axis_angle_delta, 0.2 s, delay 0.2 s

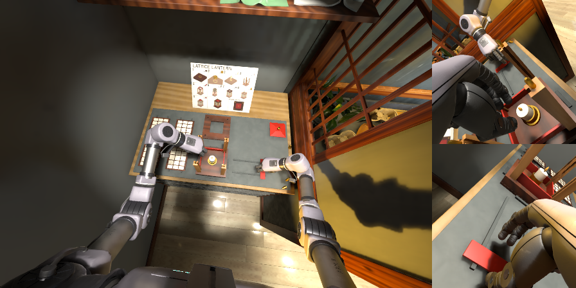R 427 -256 56, 0 0 -100, -1 100 0, 50, tips 15 14 124, 23 79 125, 5 79 126, -11 40 66, -27 37 60. L 431 130 226, 5 -7 -100, 4 100 -7, 19, tips 15 -30 125, 22 -64 125, 5 -64 125, -11 -40 65, -27 -38 59. Base. Camera 215 7 949, 36 5 -93, 13 -99 0

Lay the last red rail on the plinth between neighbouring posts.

right position: 0.0 0.0 0.0; rotation: -1.00 -0.03 0.03 0.1; gripper: 5.1; thumb: 0.0 0.0 0.0; index: 0.0 0.0 0.0; ring: 0.0 0.0 -0.1; little: 0.0 0.0 -0.1
left position: 1.6 -1.1 5.6; rotation: -0.11 -0.75 -0.66 24.2; gripper: 1.9; thumb: 0.0 0.0 0.0; index: 0.0 0.0 0.0; middle: 0.0 0.0 0.0; ring: 0.0 0.0 0.0; little: 0.0 0.0 0.0
base: 0.0 0.0 0.0
